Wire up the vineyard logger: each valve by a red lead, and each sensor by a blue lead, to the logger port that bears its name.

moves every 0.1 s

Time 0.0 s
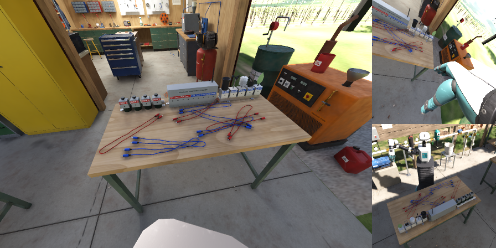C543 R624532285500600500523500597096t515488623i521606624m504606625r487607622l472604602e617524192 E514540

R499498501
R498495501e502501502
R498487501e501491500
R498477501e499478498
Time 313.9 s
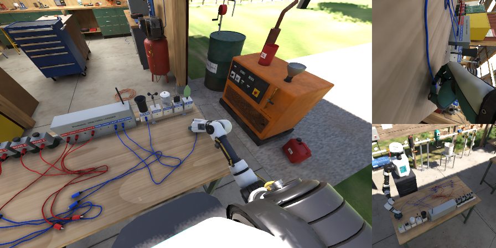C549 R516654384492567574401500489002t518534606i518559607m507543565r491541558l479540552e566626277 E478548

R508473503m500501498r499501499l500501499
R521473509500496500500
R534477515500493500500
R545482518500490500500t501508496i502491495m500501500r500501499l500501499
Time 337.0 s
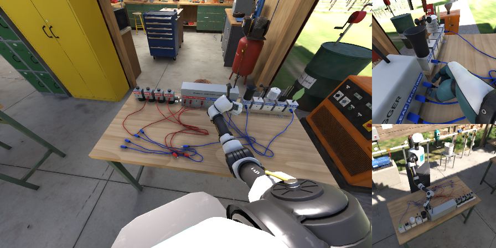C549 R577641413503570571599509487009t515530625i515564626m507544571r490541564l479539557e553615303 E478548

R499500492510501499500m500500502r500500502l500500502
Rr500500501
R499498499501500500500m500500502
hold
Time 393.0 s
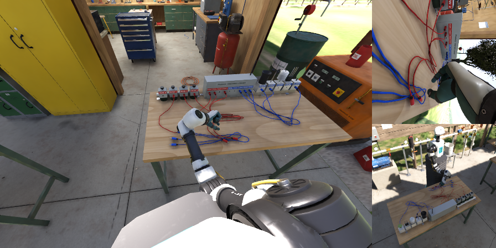C549 R546637368570569484523500597010t515529624i515565625m507544574r490541566l479539559e528627281 E478548

R508509486500533500500
R509512487500526500500
R509514488500517500500
R506511492500508500500
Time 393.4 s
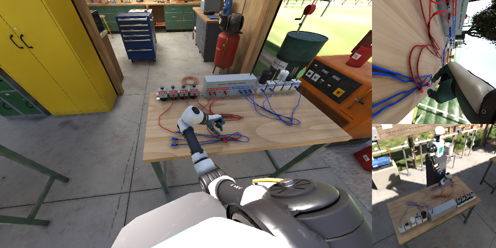C549 R549642363560569460555500583010t515529624i515565625m507544574r490541566l479539559e528624287 E478548

hold
hold
R499498499
hold
R502501497500499500500
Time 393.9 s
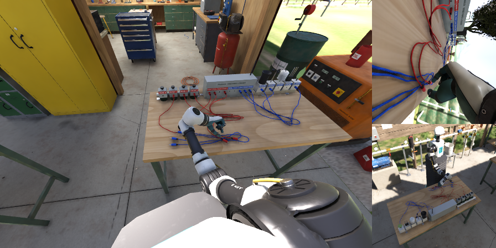C549 R550644362559569459557500582010t515529624i515565625m507544574r490541566l479539559e528624287 E478548

R506506492500496501500
R511511488500494501500
R512513487500494500500
R511514489500495500500
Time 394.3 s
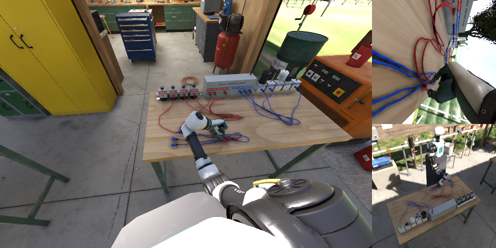C549 R554647359561570462552500585010t515529624i515565625m507544574r490541566l479539559e532627282 E478548

R507514493
R503512496
R500509498
R500505499
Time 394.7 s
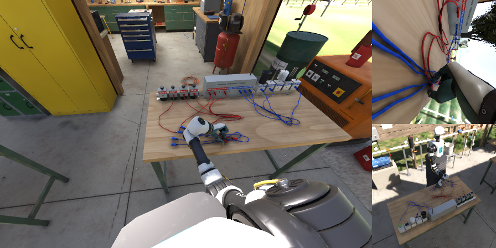C549 R555653358562570464550500586010t515529624i515565625m507544574r490541566l479539559e534629278 E478548

R500502499
hold
hold
Rt500505500i500496500
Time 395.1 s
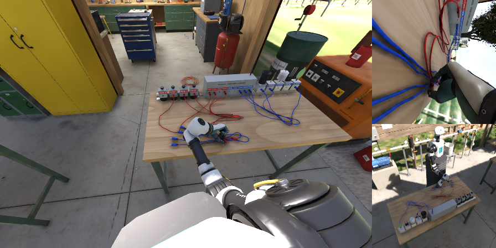C549 R556653358562570464550500586010t515529624i515564625m507544574r490541566l479539559e535629278 E478548

hold
Ri500496500
Rt501504500i501494500
Rt501504500
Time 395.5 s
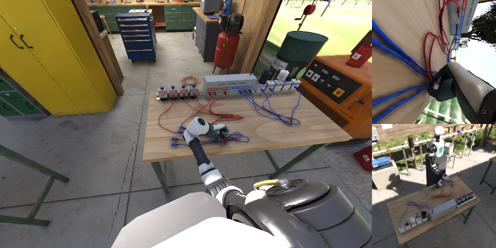C549 R556653358562570464550500586004t515534624i515562626m507544574r490541566l479539559e535629278 E478548

Rt500504500i501493500
R499500498t500503499i501493498
Rt501511497i502486496m500500498r500500498l500500498
Rt502517494i504480493m500500497r500500497
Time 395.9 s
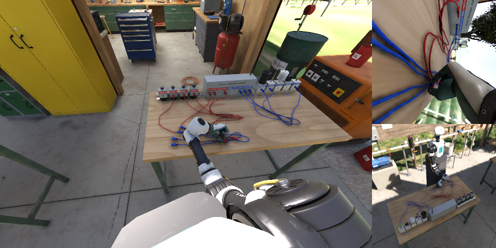C549 R556653358562570464550500586002t515535625i515560626m507544574r490541565l479539559e534629278 E478548

Rt502519494i504479493m500500497l501500497
Rm500500497r500500497
Rt502517494m500500497r500500497l501501498
Rt502517494i502478492m500500497l500500498
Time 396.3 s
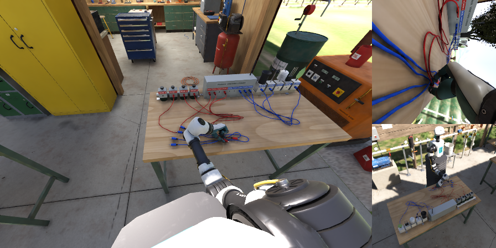C549 R556653358562570464550499586000t514537624i518560627m507544569r490541562l479539556e534629279 E478548

R498500499m500500497r500500497l500500498
R498497499
R499493498m500500497r500501497l500501498
R499487498
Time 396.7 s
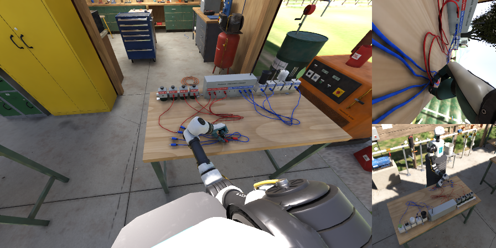C549 R556652358562570464550500586000t514537624i517560627m507544566r490541559l479540554e534629278 E478548

R499482499t503518494m500500497r500501498l500501498
R499483500
R500490499m500501498r499501499l500501499
R500495499
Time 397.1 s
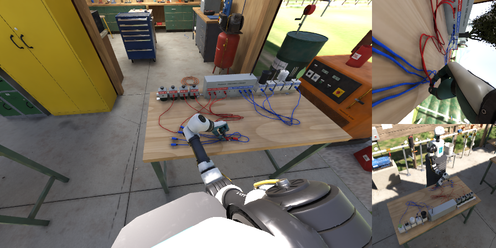C549 R556647358562570464550500586000t514536625i517559627m507544563r490542557l478541552e534628279 E478548

hold
hold
R499491499
R499483499
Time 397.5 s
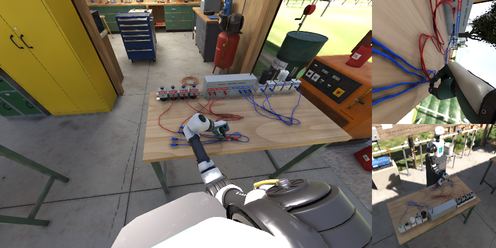C549 R556646357562570464550501586001t514536625i517559627m507545563r490542557l478542551e534628280 E478548

R499475499
R500474499
R500481499
hold
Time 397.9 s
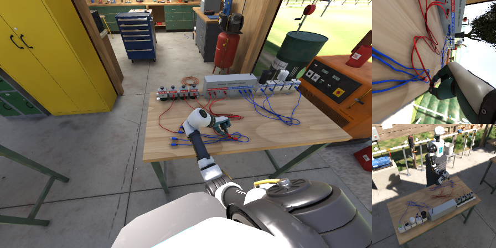C549 R556638358562570464550500586001t514536625i517559627m507545563r490542557l478542551e534627282 E478548

R499497499
hold
hold
B502501500
B509504500
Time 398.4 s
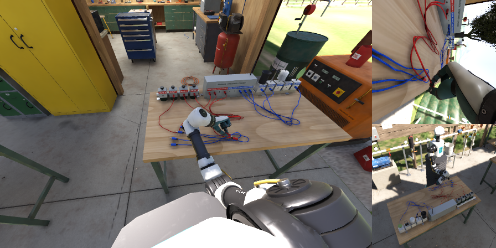C549 R556638358562570464550500586001t514536625i517559627m507545563r490542557l478542551e533627282 E478548

B520509500
B530514500
B538517499
B543519499
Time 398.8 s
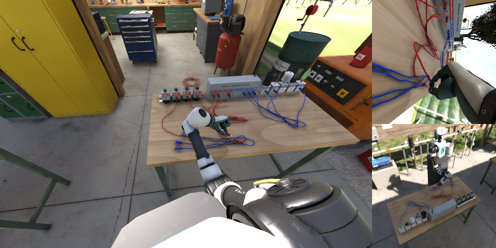C549 R555638358562570464550500586001t514536625i517559627m507545563r490542557l478542551e532627283 E478548

B546520499
B545520500
B540519500
B533516500
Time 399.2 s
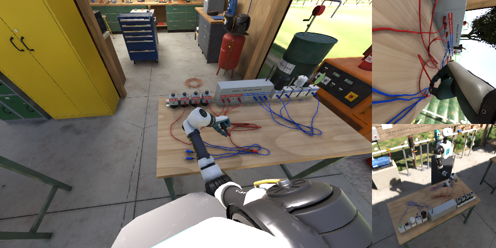C549 R556638357562570464550501586001t514536625i517559627m507545563r490542557l478542551e534627281 E478548

B525511499
B515506499
hold
hold
